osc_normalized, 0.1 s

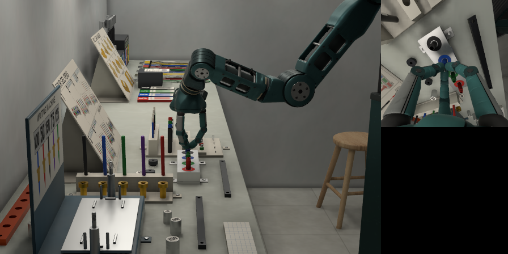R 276 447 77, 0 0 -100, -100 -8 0, 2, tips 0 -9 152, 9 5 152, -8 4 152. Base. Camera -1227 1226 564, 86 -45 -25, -46 -89 1

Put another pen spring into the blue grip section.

[0.000, 0.000, 0.000, 0.000, 0.000, 0.000, 0.94, 0.000, -0.009, 0.001, 0.007, 0.003, 0.000, -0.010, 0.003, 0.000, 0.000, 0.000, 0.000]
